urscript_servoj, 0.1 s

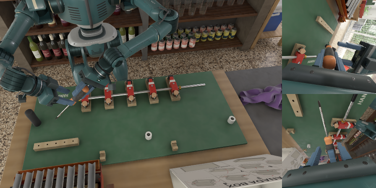R joints 67 36 -47 78 -81 98 118, 521 -158 1017, -12 59 -80, -98 -19 1, 53. L joints 88 20 -93 88 -77 35 71, 511 -117 1006, 16 -78 -61, 12 -59 80, 29. Torso joints 391. Base. Camera 1068 -27 1655, -59 18 -79, 29 96 0
servoj([1.1620, 0.6354, -0.8122, 1.3631, -1.4097, 1.7088, 2.0592]) # right
rq_move(132) # right
servoj([1.5352, 0.3466, -1.6290, 1.5318, -1.3404, 0.6030, 1.2394]) # left
rq_move(188) # left
set_torso([0.391])
set_base([0.000, 0.000, 0.0000])

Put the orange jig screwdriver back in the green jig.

servoj([1.1357, 0.6212, -0.8294, 1.3833, -1.4283, 1.6767, 2.0799]) # right
servoj([1.5348, 0.3473, -1.6284, 1.5325, -1.3402, 0.6023, 1.2380]) # left
rq_move(255) # left
